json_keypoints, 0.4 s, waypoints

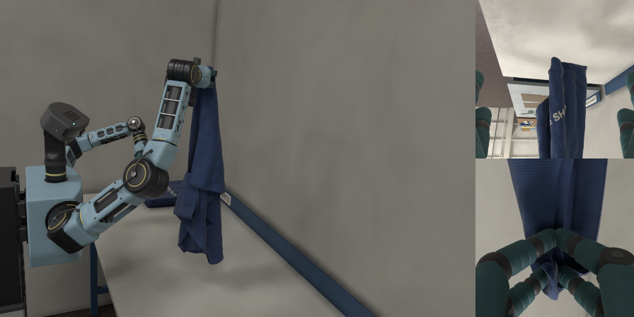R 503 -92 1616, 63 76 -15, -77 64 0, 0, tips 19 -4 131, 19 5 132, -19 8 132, -19 -9 132. L 434 300 1180, 12 -66 -75, 98 18 0, 112, tips 19 66 131, 19 -66 131, -19 -67 131, -19 66 131. Base. Camera -16 -1368 1750, 44 85 -27, 90 -44 9
{"right": {"points": [427.5, -183.1, 1634.6, 510.6, -98.0, 1616.2, 495.2, -85.2, 1616.2], "thumb": [18.6, -3.7, 131.1], "index": [18.6, 5.5, 132.1], "middle": [-18.6, 7.8, 132.0], "ring": [-18.6, -8.8, 132.3]}, "left": {"points": [419.7, 378.2, 1269.7, 499.0, 311.7, 1180.1, 369.5, 287.4, 1180.4], "thumb": [18.6, 66.1, 131.1], "index": [18.6, -66.1, 131.0], "middle": [-18.6, -66.5, 131.4], "ring": [-18.6, 66.1, 131.0]}, "base": [0.0, 0.0, 0.000]}

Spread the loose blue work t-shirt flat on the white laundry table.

{"right": {"points": [428.4, -178.1, 1651.0, 512.1, -92.3, 1639.9, 496.6, -79.5, 1639.8], "thumb": [18.6, 22.8, 113.8], "index": [18.6, -33.2, 101.2], "middle": [-18.6, -31.2, 102.2], "ring": [-18.6, 31.6, 102.4]}, "left": {"points": [419.5, 378.5, 1269.7, 498.8, 311.9, 1180.1, 369.4, 287.7, 1180.4], "index": [18.6, -66.2, 131.4], "middle": [-18.6, -66.5, 131.5], "ring": [-18.6, 66.2, 131.4]}, "base": [0.1, 0.0, 0.000]}
